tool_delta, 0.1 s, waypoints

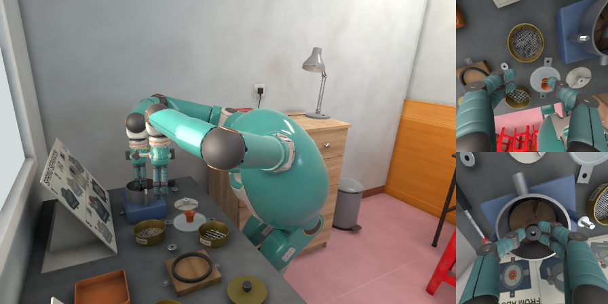R -310 464 957, 0 100 0, 24 0 -97, 18, tips 0 -18 145, 12 18 146, -12 17 146. L -196 405 806, 1 100 0, -12 0 99, 50, tips 0 34 145, 12 -33 146, -12 -33 147. Base. Camera 1348, 1 33 95, 100 -2 0

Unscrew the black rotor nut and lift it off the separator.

R499501500500500444484t500513495i500490497m500493498 L500500499500500500501t500500500i500499500m500500500 B499500500
